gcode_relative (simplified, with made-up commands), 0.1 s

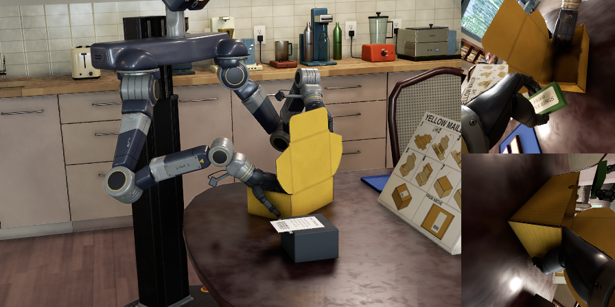R 515 -98 772, 67 -9 -74, -1 99 -13, 5, tips 12 37 123, 21 57 124, 4 57 124, -12 56 121, -28 57 109. L 453 186 897, 14 6 -99, -68 73 -5, 52, tips 15 -12 124, 23 -78 125, 6 -79 125, -10 -42 56, -22 -41 51. Base. Camera 1571 -1430 1368, -66 71 -24, 74 67 -4

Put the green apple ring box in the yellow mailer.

T1 G91 G1 X0.0 Y0.0 Z0.0 A0.0 B0.0 C0.0 S0.0
T2 G91 G1 X1.0 Y-13.8 Z-2.4 A-0.1 B0.4 C-4.2 S36.7
